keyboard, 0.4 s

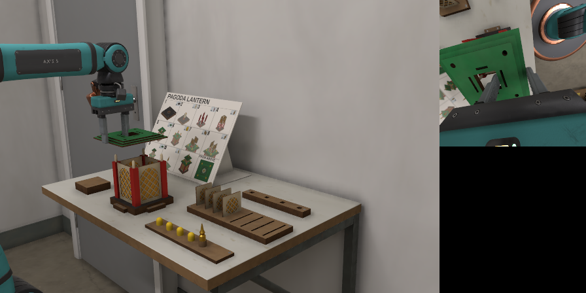R -307 292 1286, -1 100 0, -73 0 -69, 55. Camera 502, -1 25 97, 100 2 0

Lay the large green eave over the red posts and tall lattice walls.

> d13 f31 s10 x10
